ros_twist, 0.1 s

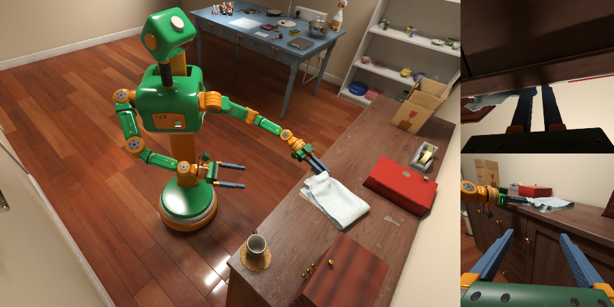R 349 302 830, 9 99 -11, 100 -9 0, 80. L 314 655 815, 79 59 -18, -58 81 13, 13. Camera 908 200 1554, -69 6 -72, 4 100 5

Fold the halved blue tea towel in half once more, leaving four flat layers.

right_twist: {linear: {x: 0.000, y: 0.000, z: 0.000}, angular: {x: 0.00, y: 0.00, z: 0.00}}
right_gripper: {position: 0.080}
left_twist: {linear: {x: 0.000, y: 0.000, z: 0.000}, angular: {x: 0.00, y: 0.00, z: 0.00}}
left_gripper: {position: 0.013}
